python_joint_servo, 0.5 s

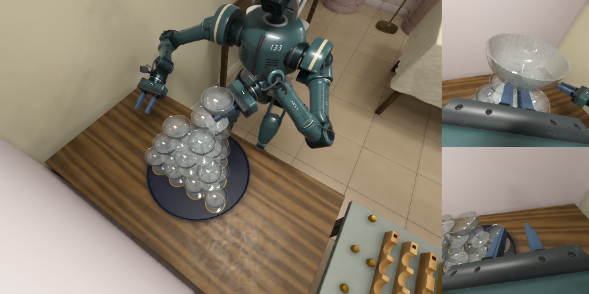R joints 31 61 -29 120 29 -50 -136, 566 -287 235, 92 13 -37, 15 -99 0, 38. L joints 70 29 -42 118 42 -80 -143, 538 55 400, 81 -45 -37, -48 -88 0, 9. Torso joints 373. Base. Camera 903 290 937, -45 -26 -86, -55 84 3
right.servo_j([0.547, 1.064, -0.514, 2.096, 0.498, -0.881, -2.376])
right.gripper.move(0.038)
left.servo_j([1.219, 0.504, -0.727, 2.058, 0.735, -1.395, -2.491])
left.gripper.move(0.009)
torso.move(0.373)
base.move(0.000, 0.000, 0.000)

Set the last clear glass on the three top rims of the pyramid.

right.servo_j([0.547, 1.064, -0.514, 2.097, 0.497, -0.881, -2.375])
left.servo_j([1.232, 0.392, -0.775, 1.911, 0.734, -1.282, -2.585])
left.gripper.move(0.007)
